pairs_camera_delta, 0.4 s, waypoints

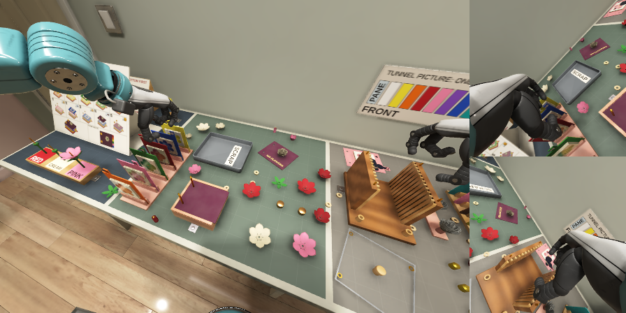R 396 18 352, 0 70 72, -3 -72 70, 38, tips 15 11 114, 15 83 115, 6 44 74. L -182 -62 438, 0 70 72, -42 65 -63, 22, tips 16 -21 106, 17 -73 107, 6 -43 74. Base. Head 11 46. Camera 448, 0 -69 -72

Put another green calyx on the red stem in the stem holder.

R: position x=+0 y=+0 z=+0 rotation rx=+0.0 ry=-0.1 rz=+0.0 grip=+1 thumb thumb_x=+0 thumb_y=+0 thumb_z=+0 index index_x=+0 index_y=+0 index_z=+1 middle middle_x=+0 middle_y=+0 middle_z=+0 | L: position x=+155 y=+46 z=+25 rotation rx=+0.1 ry=+2.4 rz=+2.3 grip=+1 thumb thumb_x=+0 thumb_y=+1 thumb_z=+0 index index_x=+0 index_y=-1 index_z=+1 middle middle_x=+0 middle_y=+0 middle_z=+0
